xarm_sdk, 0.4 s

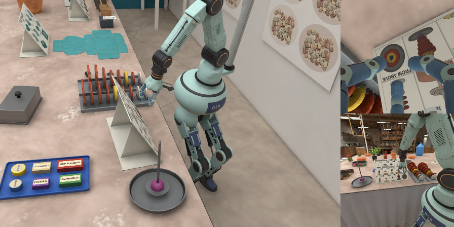R -23 -450 134, -18 -17 -97, 25 -96 12, 33, tips 0 -25 147, 21 12 146, -21 12 147. Base. Camera 1196 -1258 1060, -65 51 -56, 58 81 6
arm.set_servo_cartesian([-23.3, -449.7, 134.0, 173.0, 12.5, 13.0])
arm.set_gripper_position(198)
arm.move_thumb(0.0, -24.5, 146.8)
arm.move_index(21.4, 12.2, 146.3)
arm.move_middle(-21.2, 12.3, 146.8)
base.move(0.0, 0.0, 0.0)

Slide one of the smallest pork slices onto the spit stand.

arm.set_servo_cartesian([-131.3, -416.3, 132.2, 179.9, 9.9, 3.3])
arm.set_gripper_position(196)
arm.move_thumb(0.0, -24.6, 146.8)
arm.move_index(20.9, 11.9, 147.1)
arm.move_middle(-21.0, 11.9, 147.0)
